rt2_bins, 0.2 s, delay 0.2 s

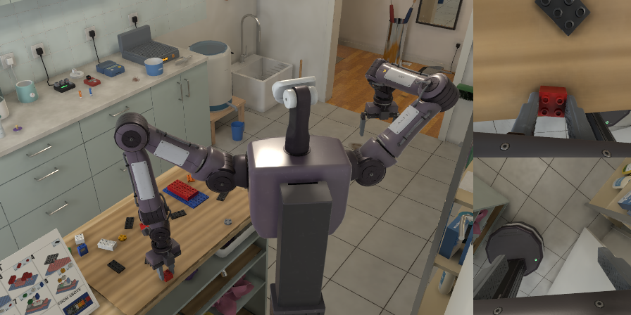R 421 -380 335, 0 0 -100, 0 -100 0, 110. L 35 433 30, -1 0 -100, 61 -79 0, 30. Base. Camera -1078 221 1270, 82 -3 -56, -5 -100 -2

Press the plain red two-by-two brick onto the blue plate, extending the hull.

0 128 127 128 128 128 128 0 162 120 132 128 128 132 255 128 128 128
